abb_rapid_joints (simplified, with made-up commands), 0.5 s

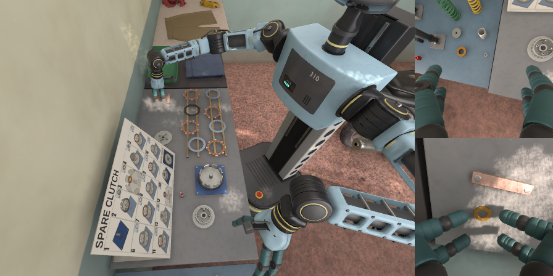R joints 47 56 -46 66 -115 80 100, 539 -476 716, 12 -3 -99, 15 99 -1, 35, tips 19 -25 110, 19 26 110, -19 25 110, -19 -26 110. L joints 106 77 -104 117 -109 74 -62, 511 350 892, 45 11 -89, -21 -95 -23, 112, tips 19 66 131, 19 -66 131, -19 -66 131, -19 66 131. Torso joints 578. Base. Camera 653 348 1450, -27 -52 -81, -91 42 4
T_ROB_R: MoveAbsJ [46.9,56.0,-45.6,65.9,-115.0,79.7,100.1], v10, fine, tool0;
T_ROB_R: g_MoveTo 34.5;
T_ROB_R: Set_thumb [18.5,-25.2,109.9];
T_ROB_R: Set_index [18.6,25.5,109.9];
T_ROB_R: Set_middle [-18.6,25.3,109.9];
T_ROB_R: Set_ring [-18.6,-25.6,109.8];
T_ROB_L: MoveAbsJ [106.0,77.0,-103.6,117.0,-108.8,74.1,-62.3], v10, fine, tool0;
T_ROB_L: g_MoveTo 111.7;
T_ROB_L: Set_thumb [18.6,66.1,131.1];
T_ROB_L: Set_index [18.6,-66.1,131.0];
T_ROB_L: Set_middle [-18.6,-66.1,131.0];
T_ROB_L: Set_ring [-18.6,66.1,131.0];
Set_torso [578.2];
Set_base [0.0,0.0,0.0];

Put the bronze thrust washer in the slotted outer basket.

T_ROB_R: MoveAbsJ [56.4,44.2,-49.1,43.0,-117.2,83.1,85.6], v200, fine, tool0;
T_ROB_R: Set_thumb [18.5,-25.3,110.1];
T_ROB_R: Set_index [18.6,25.3,110.1];
T_ROB_R: Set_middle [-18.6,25.6,110.0];
T_ROB_R: Set_ring [-18.6,-25.9,109.9];
T_ROB_L: MoveAbsJ [106.0,77.1,-103.5,117.0,-108.8,74.2,-62.3], v10, fine, tool0;
Set_base [0.1,0.1,0.0];
